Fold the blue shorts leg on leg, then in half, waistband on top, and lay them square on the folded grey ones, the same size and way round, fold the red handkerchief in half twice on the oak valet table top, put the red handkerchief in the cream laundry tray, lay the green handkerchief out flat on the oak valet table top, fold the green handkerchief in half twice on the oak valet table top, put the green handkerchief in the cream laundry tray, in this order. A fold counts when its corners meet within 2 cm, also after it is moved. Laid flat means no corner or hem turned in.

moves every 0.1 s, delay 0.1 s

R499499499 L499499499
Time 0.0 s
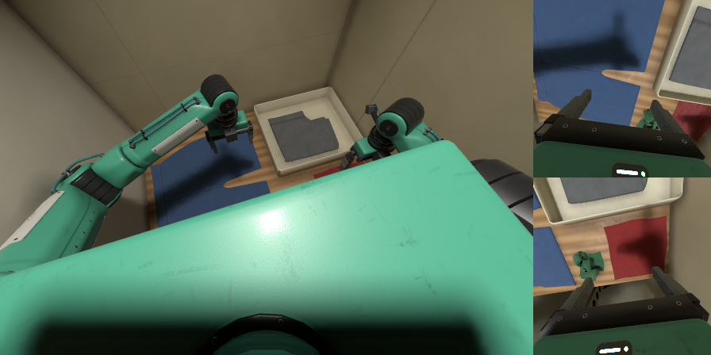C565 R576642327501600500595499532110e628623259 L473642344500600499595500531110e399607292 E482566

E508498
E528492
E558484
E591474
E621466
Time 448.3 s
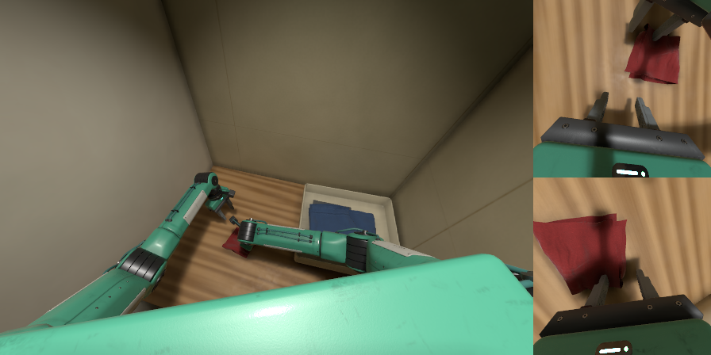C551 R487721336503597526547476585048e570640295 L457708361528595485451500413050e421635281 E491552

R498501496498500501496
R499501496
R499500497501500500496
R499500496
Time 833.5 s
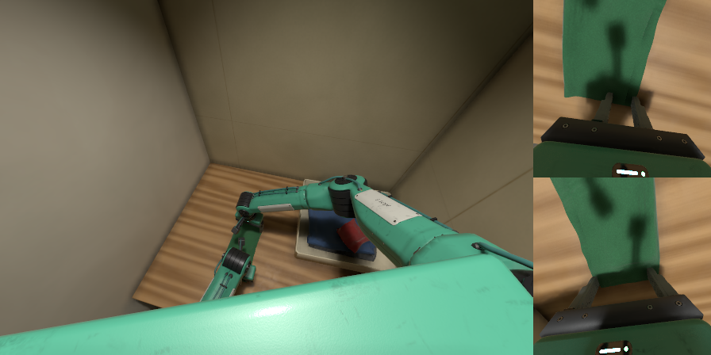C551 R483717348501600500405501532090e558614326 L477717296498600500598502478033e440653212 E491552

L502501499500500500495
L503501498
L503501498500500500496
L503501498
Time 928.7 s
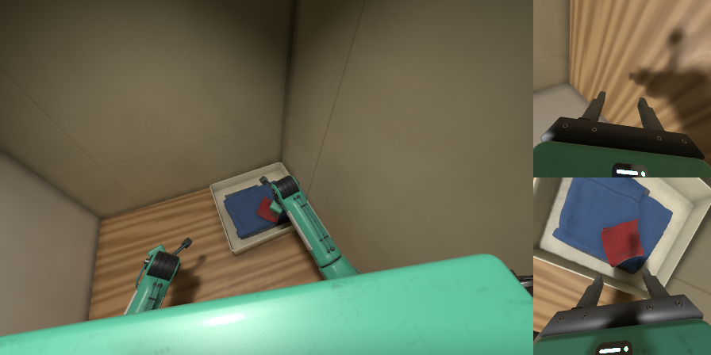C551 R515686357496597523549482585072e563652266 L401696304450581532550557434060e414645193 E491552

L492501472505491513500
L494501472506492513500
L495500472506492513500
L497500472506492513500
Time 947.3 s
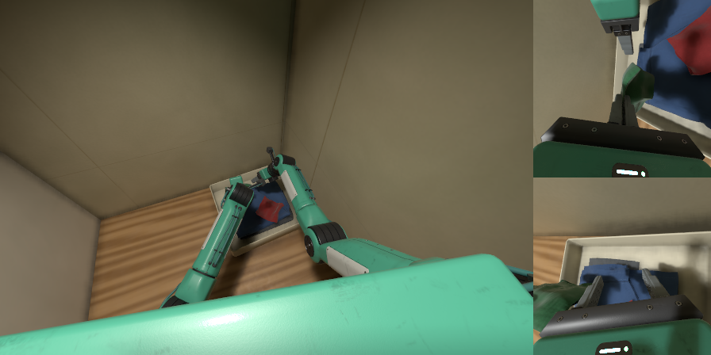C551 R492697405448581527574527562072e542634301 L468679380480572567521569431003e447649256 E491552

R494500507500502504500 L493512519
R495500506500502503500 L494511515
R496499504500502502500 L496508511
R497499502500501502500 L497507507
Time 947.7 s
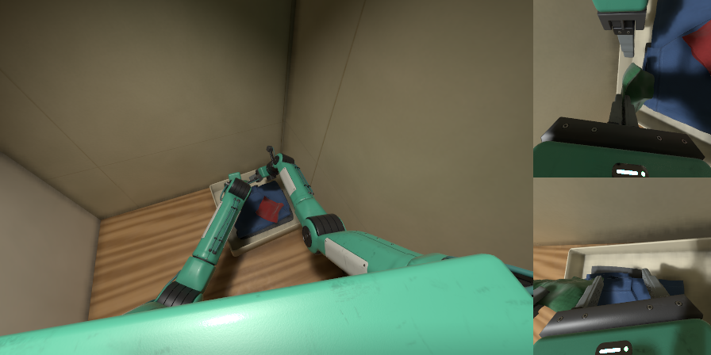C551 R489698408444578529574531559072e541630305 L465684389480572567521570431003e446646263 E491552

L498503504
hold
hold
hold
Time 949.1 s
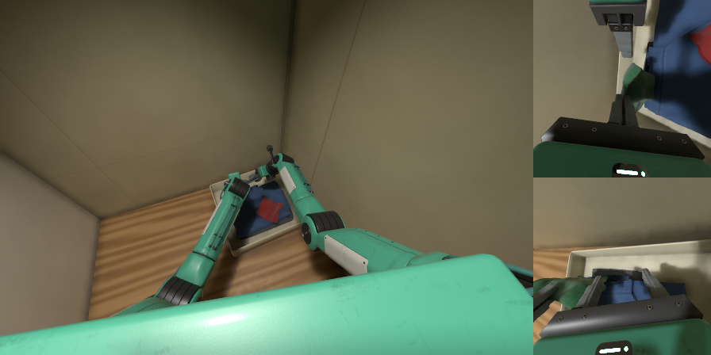C551 R488698409443577529574533559072e540629306 L464688391480572567521570431003e446645265 E491552

L502509493
L503508492
L503508491
L503507491
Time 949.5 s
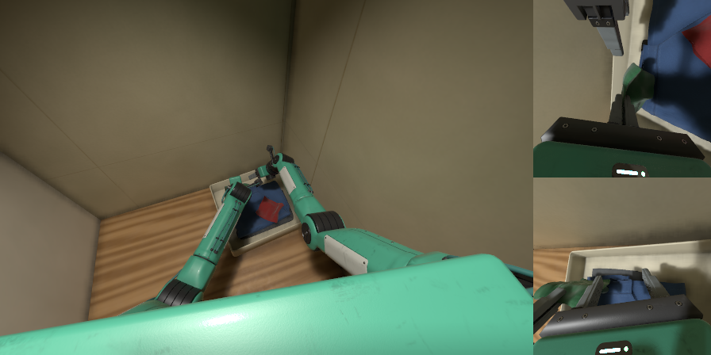C551 R488698409443577529574533559072e540629306 L465692388480572567520570431003e446646263 E491552

L503507490
L503507490
L502507490
L502507490
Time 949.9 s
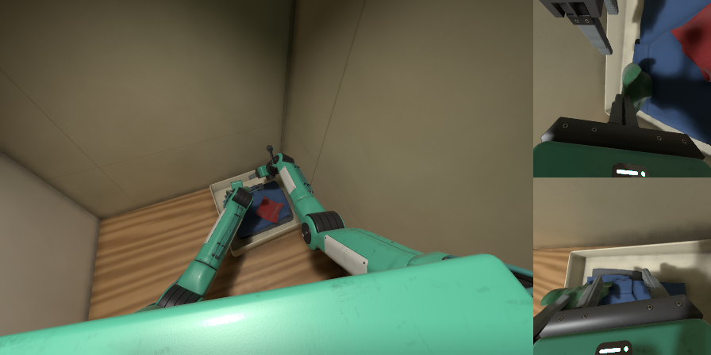C551 R488698409443577529574533559072e540629306 L467696385480572567520570431003e447647260 E491552

L503507489
L503506490
L503506490
L503507489
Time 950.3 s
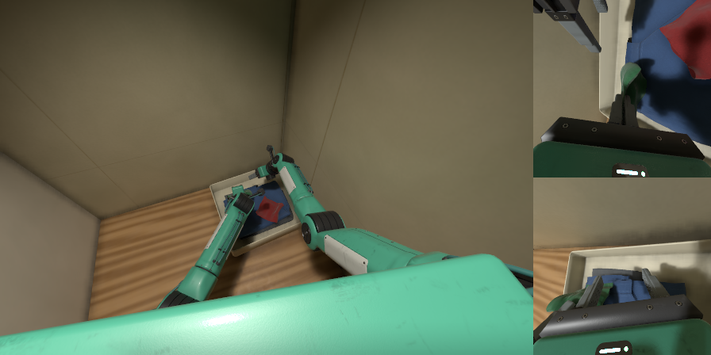C551 R488698410443577529574533559072e540629307 L468698381480572567520570431003e447648257 E491552

L503507489
L503506490
L503506491
L502505492
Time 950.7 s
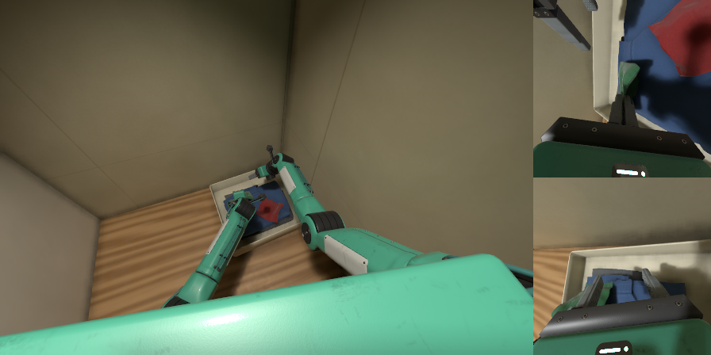C551 R488698410443577529574533559072e540629307 L469702377480572567520570431003e448650253 E491552

L502504493
L501502495
L501501497
hold
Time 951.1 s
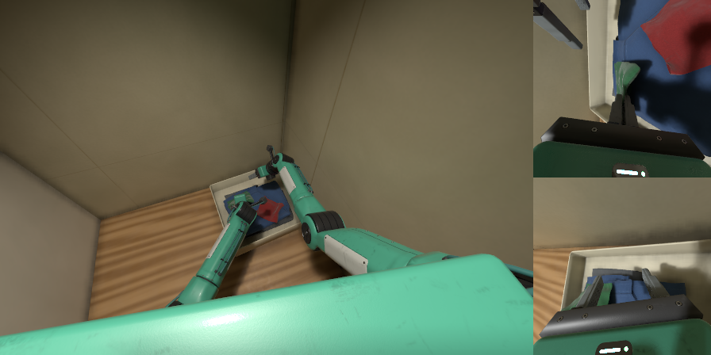C551 R488698410443577529574533559072e540629307 L470704375480572567520570431003e448650252 E491552

hold
hold
hold
hold
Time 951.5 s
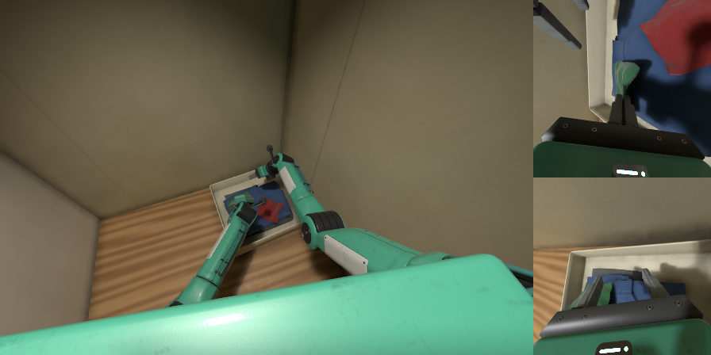C551 R488698410443577529574533559072e540629307 L470704374480572567520570431003e448650252 E491552

L499498499
hold
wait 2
L500501497
L501503495
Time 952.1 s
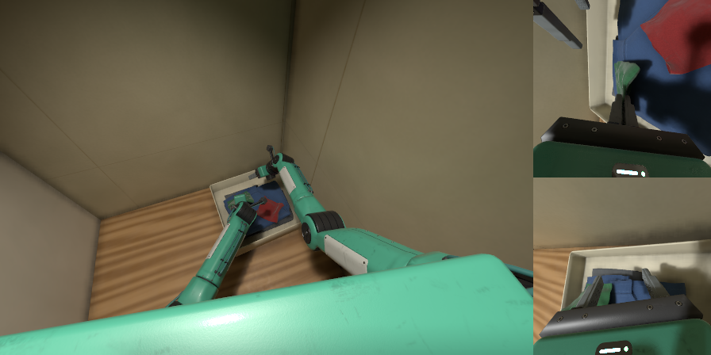C551 R488698410443577529574533559072e540629307 L470704374480572567520570431003e448650251 E491552

L502505493
L502505492
L503506491
L503506491
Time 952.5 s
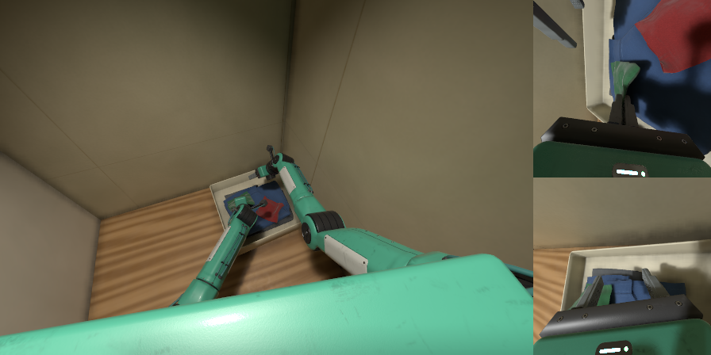C551 R488698410443577529574533559072e540629307 L470706372480572567520570431003e448651249 E491552

L503507491
L502506491
L502506491
L503506491500500499500
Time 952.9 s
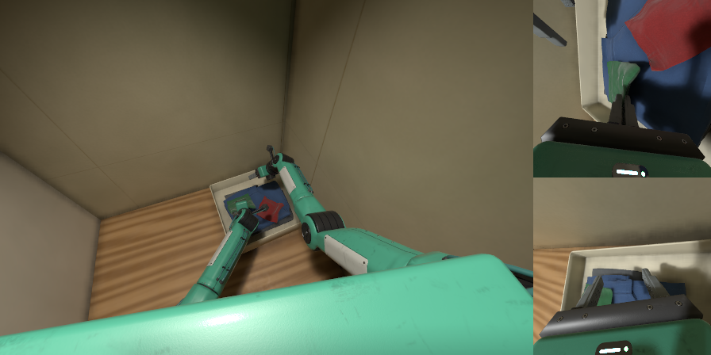C551 R488698410443577529574533559072e540629307 L471709369480572567520570431003e448651247 E491552

L503506491
L503506491
L503506490
L503506490
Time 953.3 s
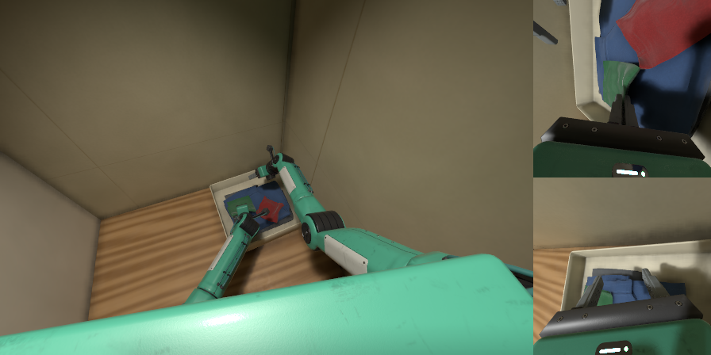C551 R488698410443577529574533559072e540629307 L473712365480572567521569431003e449652244 E491552

L502503491
L502502492
L502501492
L501501494
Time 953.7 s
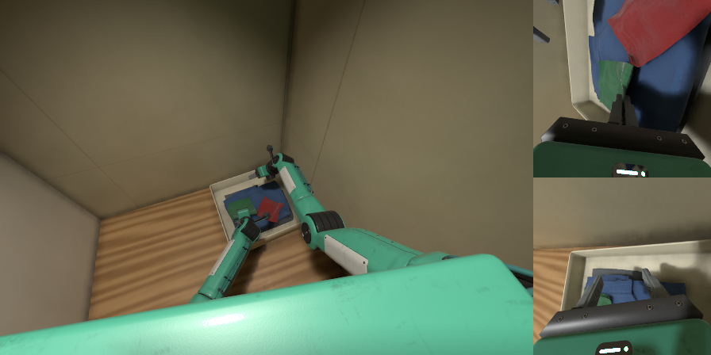C551 R488698410443577529574533559072e540629307 L474714362480572567521569431003e449652242 E491552

L500500496
hold
hold
hold
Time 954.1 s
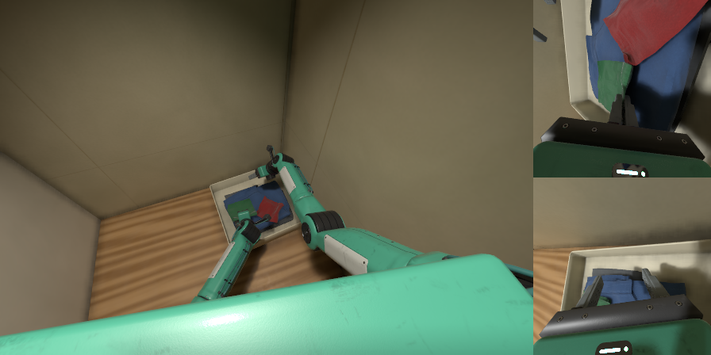C551 R488698410443577529574533559072e540629307 L474714361480572567521569431003e449652241 E491552

L500499500498500500500
L500499500496500499500
L500498500494500498500
L499499500492500498500
L499499500491500498500
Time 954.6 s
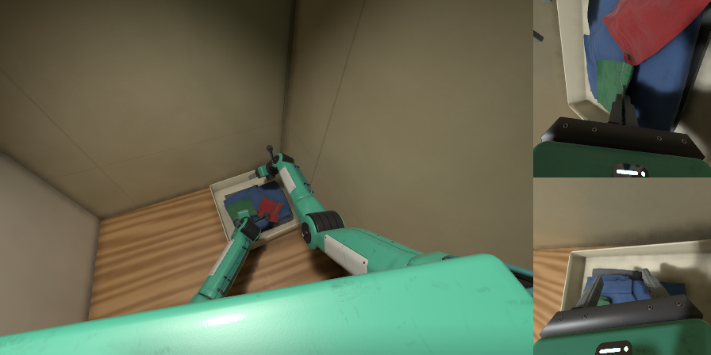C551 R488698410443577529574533559072e540629307 L474714361482576562522565427003e449652243 E491552

L500498500491500497500
L500498500491500497500
L499498500491500498500
L499498500491500498500
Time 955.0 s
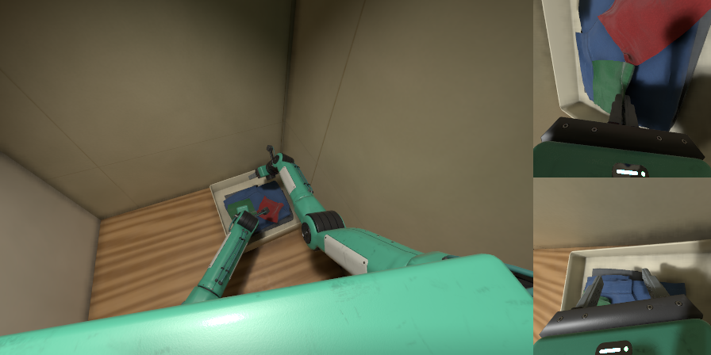C551 R488698410443577529574533559072e540629307 L474714361484584553524555420003e449651247 E491552

L500498500491500497500
L500499500491500497500
L500498499491500497500
L500498499492500498500
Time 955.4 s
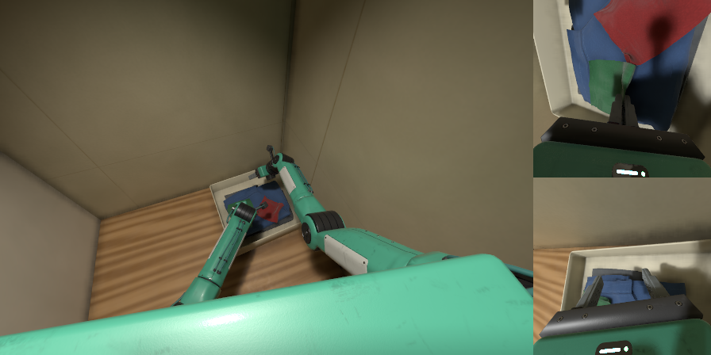C551 R488698410443577529574533559072e540629307 L474714362487590541526543414003e450650252 E491552

L500498500493500498500
L500499499495500499500
L500498499496500499500
hold
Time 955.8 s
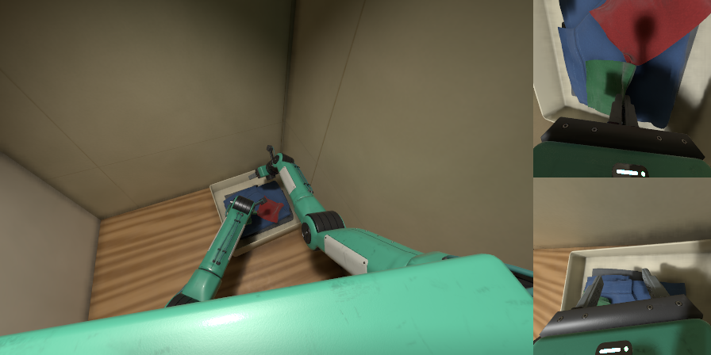C551 R488698409443577529574533559072e540629306 L474713362490594531527533409003e451648257 E491552

hold
hold
R503496494500501499500 L499496500
R508493489500501498500 L498492501
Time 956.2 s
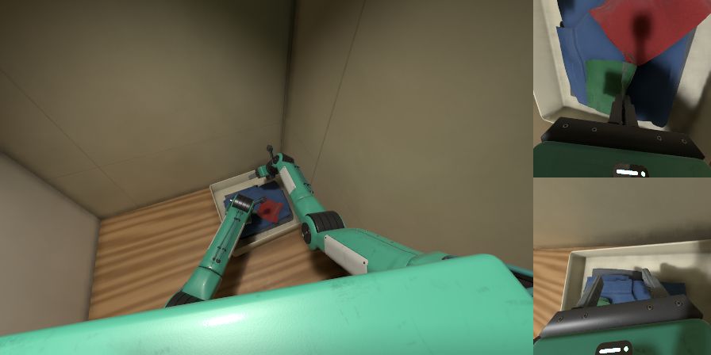C551 R488698409443577529574533559072e541630305 L474713362490595530527532409003e451648257 E491552

R512491483500501497500 L498488502
R515490481500502496500 L498486503
R516490479500502495500 L498485504500499499500
R517490478500502495500 L497484504
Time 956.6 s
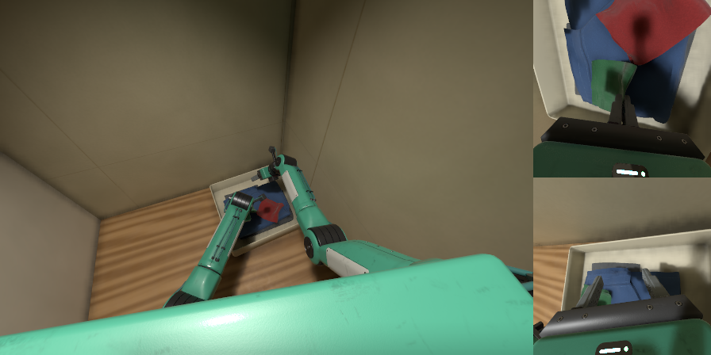C551 R493695404447579530577529557072e542636298 L473709363491595530527532409003e450648258 E491552

R517491477500502495500e503514476 L497485504
R517492477500502495500 L497485504
R516493477500502495500 L498485504501501500500
R517493476500501495500 L498486504
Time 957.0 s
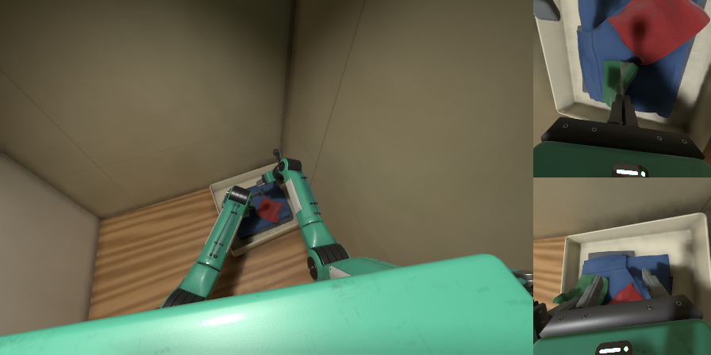C551 R500692395454583532581524554072e544643286 L472703365491595530528531409003e450647259 E491552

R517493476500501496500 L498487504
R518493476500502496500 L498487504501500501500
R516494476500502496500 L498488504
R516495476500501496500 L498488504501501500500
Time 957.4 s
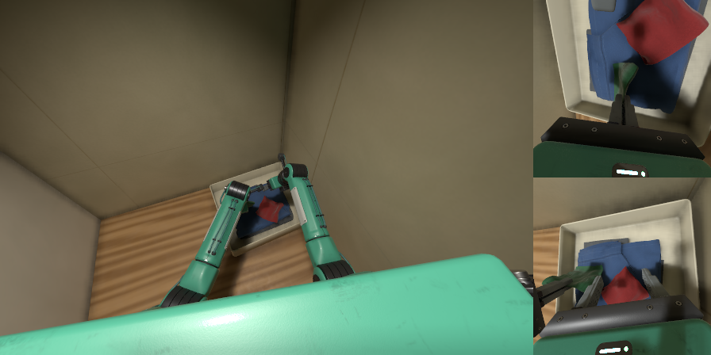C551 R509689384462586533584517552072e549649274 L471697368491594532526533409003e449647261 E491552

R515496475500501496500 L497488504
R516496475500502496500 L497488504
R515497474499502496500 L498487505501500500500
R515498473499502496500 L498487504501501501500
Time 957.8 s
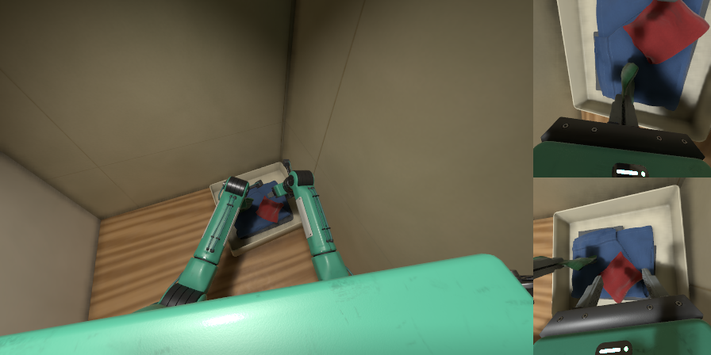C551 R515687375467588534585513550072e551651267 L470693370491594532526533409003e449646263 E491552

R514499473500502496500e503504476 L498488504501501501500e502498505
R513500473500501496500 L498488504
R512500473500501496500 L498488504501500500500
R513500473500501496500 L497488504
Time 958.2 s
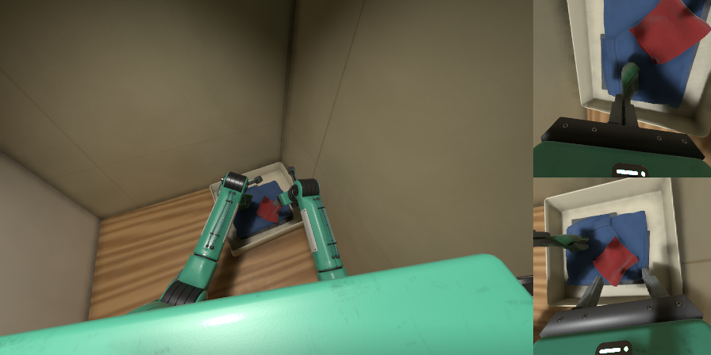C551 R521687363473590534587508548072e554653253 L469688372491594534525535410003e449645265 E491552

R513500473500501496500 L497489504501501500500
R512500473500502496500 L498489504
R511500475500502497500 L498490503
R509499478500501497500 L499490503
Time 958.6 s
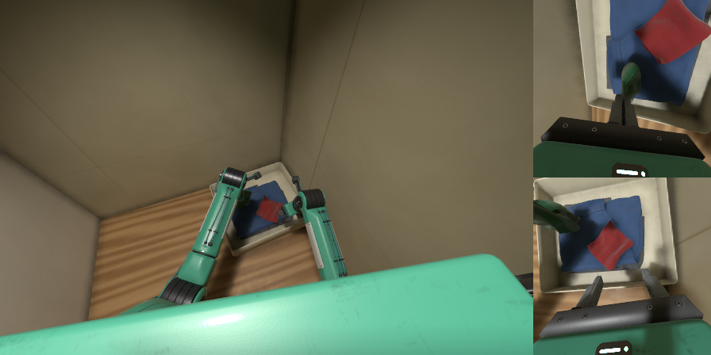C551 R527687352479591535589503546072e557654243 L468683374491593535524536410003e448645267 E491552

R508500483 L499493502
R505500487500501498500 L499494501
R503500493 L499497500
L499498500501501500500
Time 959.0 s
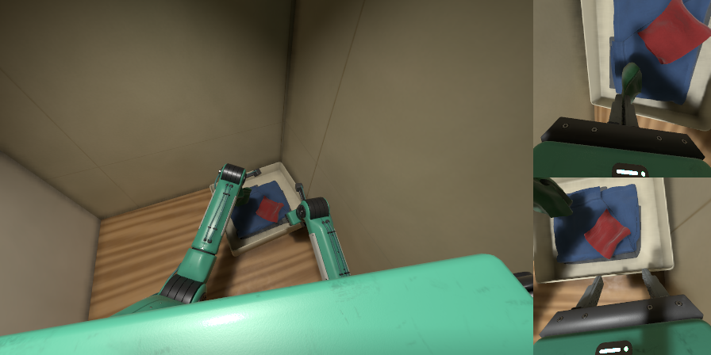C551 R530687346482592535589500545072e559654238 L468681375491593535524536410003e448644268 E491552

R500499499
L500499499500500500500
hold
hold
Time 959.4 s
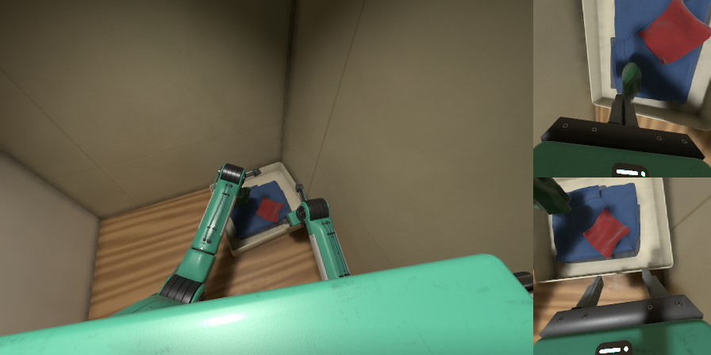C551 R530687346483592535589500545072e559653238 L468681376491593535523536410003e448644268 E491552

hold
hold
hold
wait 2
L499499498500498500500
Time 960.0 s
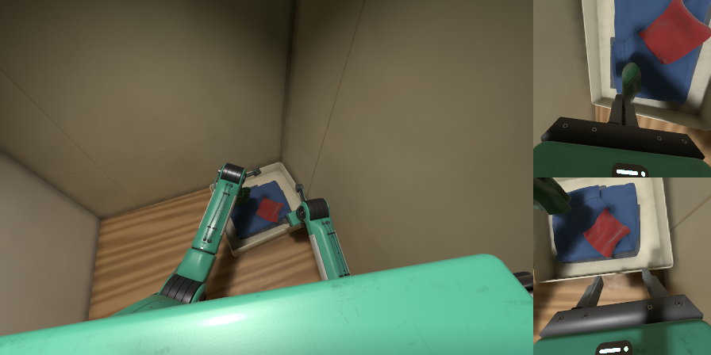C551 R530687346483592535589500545072e559653238 L468681376491593535523536410003e448644268 E491552

L499500498499495500500
L499500499498492499500e502497507
L499499500497489499500e501495510
L499499500497486499500e502494512
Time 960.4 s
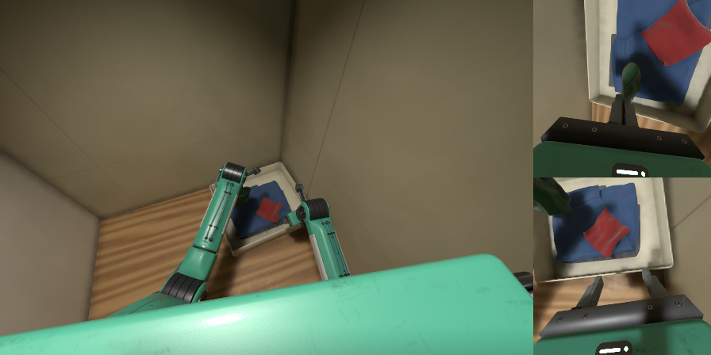C551 R530687346483592535589500545072e559653238 L468681376489594533531534411003e449644269 E491552

L500500499496483498500e503493513
L500500498496480497500e504492515
L500500498495477497500e504490516
L499500498494474496500e505489518
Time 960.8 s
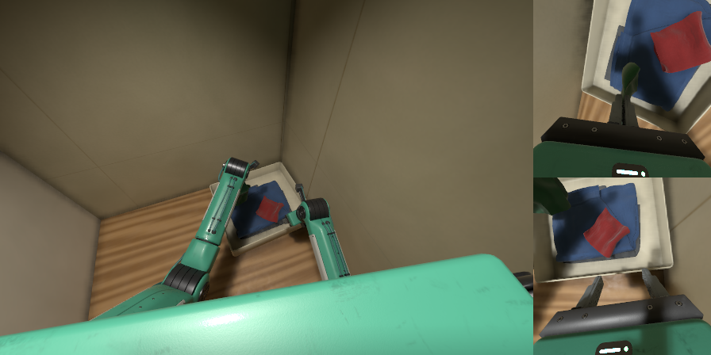C551 R530687346483592535589500545072e559654238 L468681375485596523555528421003e450641273 E491552

L499499499495471495500e504488519
L500500499495468494500e504488518
L501500499495466493500e503488517
L502500500496464491500e502489515
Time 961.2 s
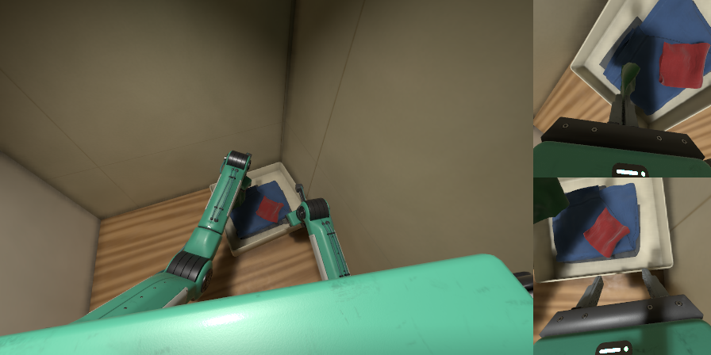C551 R530687346483592535589500545072e559653238 L467682375485598509585518450003e452637280 E491552

L502499500498463491500e501491512
L502500501499461490500e500494509
L502500501500460490500e499497505
L502499502501460489500e498500501
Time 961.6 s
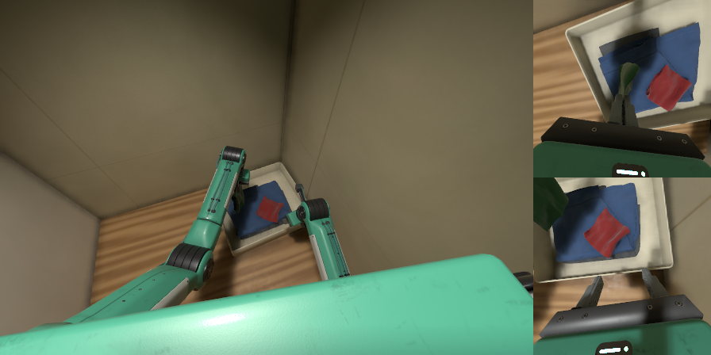C551 R530687346483592535589500545072e559653237 L468682376496600500600504502003e452634285 E491552

L503499503503460490500e498502497
L502500504504460491500e498505493
L501500504506461492500e498507490
L500500504507462492500e498509488
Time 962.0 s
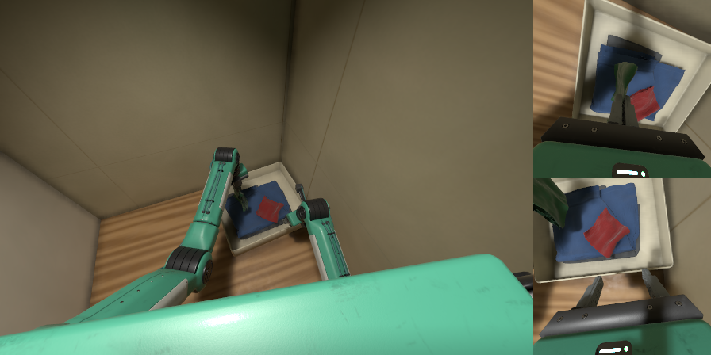C551 R530687346483592535589500545072e559653237 L470682378509599506582489556003e452635283 E491552

L500499504507463493500e498508487
L500500504507466495500e499508488
L500499504507469496500e499507489
L500500504507471497500e499506490
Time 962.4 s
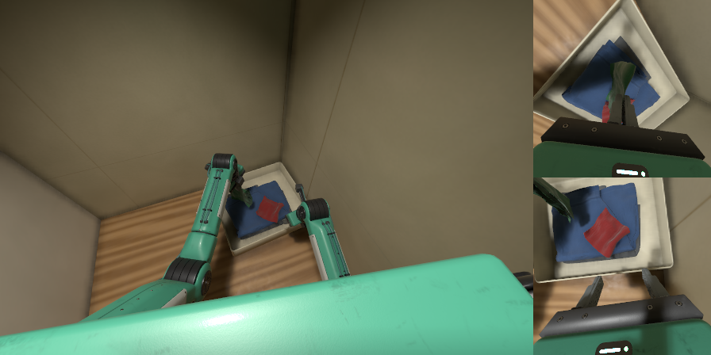C551 R530687346483592535589500545072e559653238 L470683380510597523538475589003e451640276 E491552

L499499504507473498500e499505492
L498499502506476499500e500504494
L498499502506478499500e500503495
L499499502505481500500e500501497
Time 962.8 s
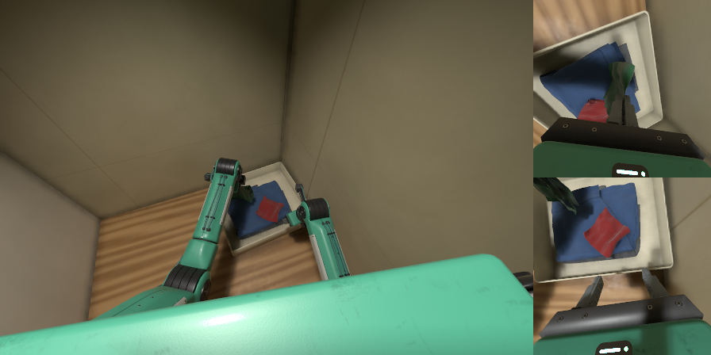C551 R530687346483592535589500545072e559653238 L469683382503594533507467594003e451641273 E491552

L498499501504483501500e500500499
L498499501504486501500e500500500
L498499500503488500500
L499499500502491500500e500499501
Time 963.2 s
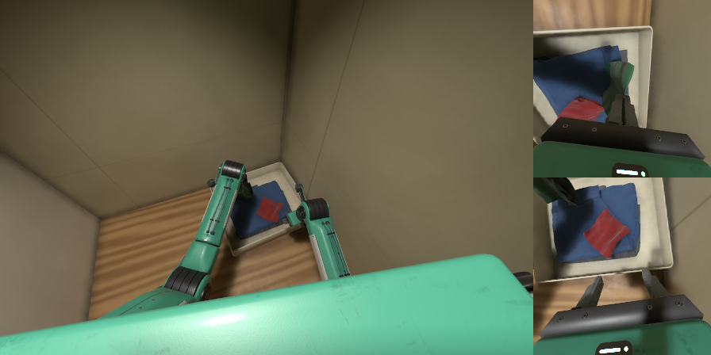C551 R530687346483592535589500545072e559653238 L469683383493592538484461591003e451642272 E491552

L500498500502493500500
L499499500502496500500
L499499499501498500500
hold
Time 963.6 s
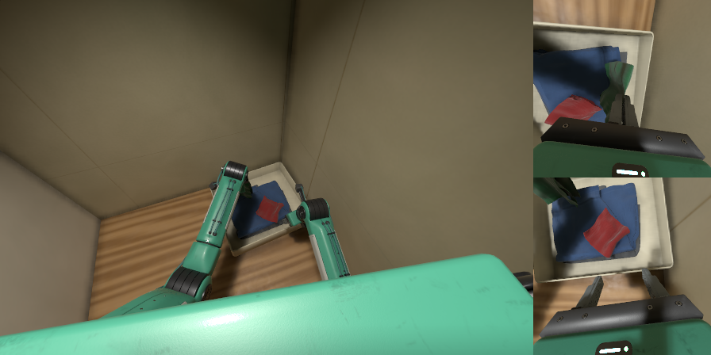C551 R530687346483592535589500545072e559653238 L469683383490591540478459588003e452642272 E491552

hold
hold
hold
hold
hold
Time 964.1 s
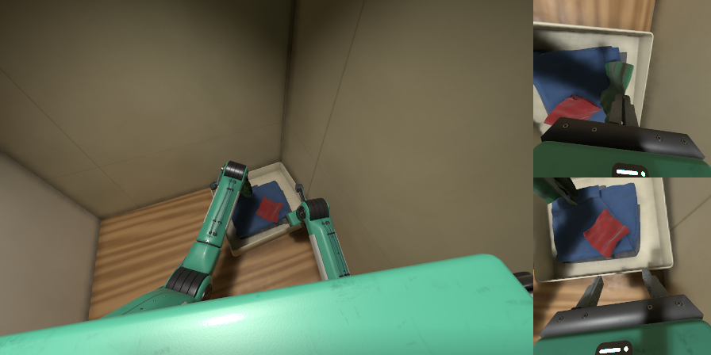C551 R530687346483592535589500545072e559653238 L469683383490591540477459588003e452642272 E491552

L500501501
L501503503
L501505505501500501500
L501507506502500501500
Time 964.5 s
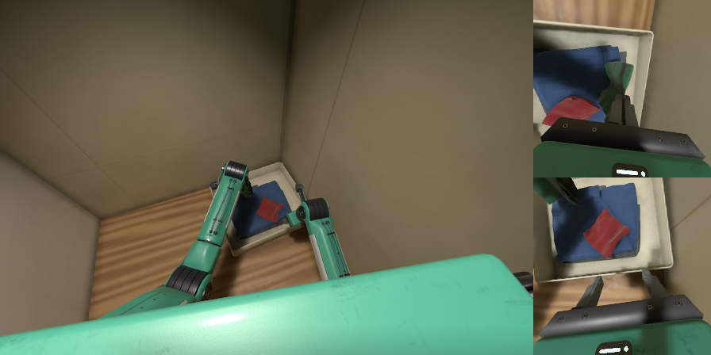C551 R530687346483592535589500545072e559653238 L469684385490591540477459588003e452641272 E491552

L501508507502500500500
L501509506502500500500
L500510504503500501500
L500510502503500501500e496500501
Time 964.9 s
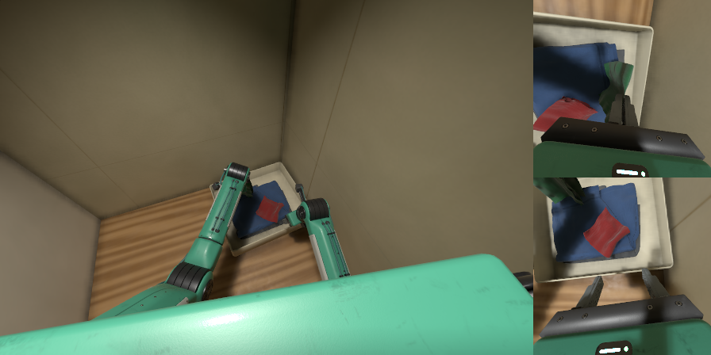C551 R530687346483592535589500545072e559653238 L469688388489590543478456587003e452640274 E491552

L500511500503500500500
L499511499503500500500
L499512497503500501500
L499510497504500501500
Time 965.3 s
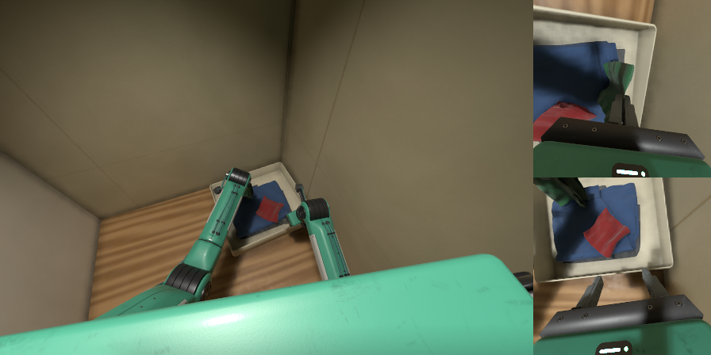C551 R530687346483592535589500545072e559653238 L469693388488588546478452585003e451641273 E491552

L500509494504500501500
L500508491504500501500
L500506489503500501500
L500505489503500501500
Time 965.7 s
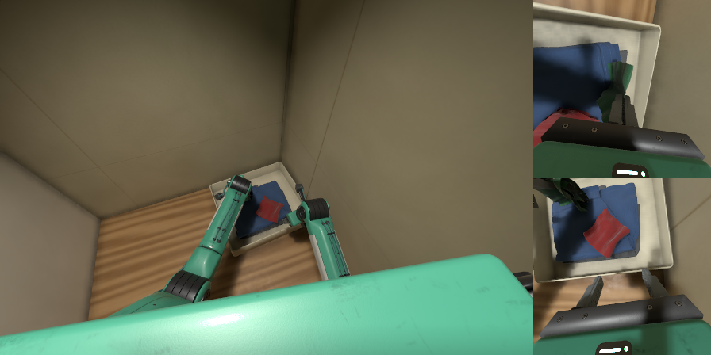C551 R530687346483592535589500545072e559653238 L469697385487585551479447582003e451644268 E491552

L501505489503500500500
L501506489503500500500
L501506489503500501500
L501506488503500501500
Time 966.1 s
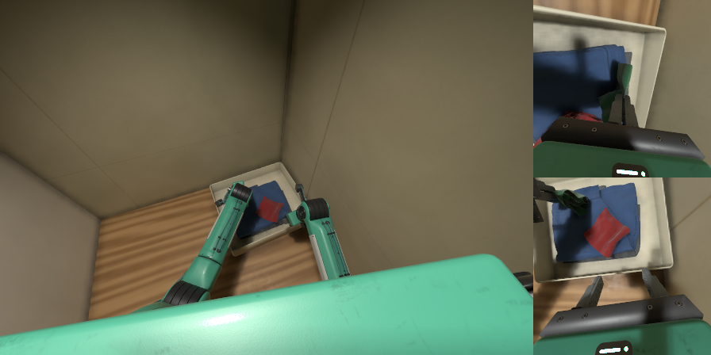C551 R530687346483592535589500545072e559653238 L470700382486583554479444580003e451646264 E491552

L501505489503500501500
L501506489
L502506489502500501500
L502505489503500501500
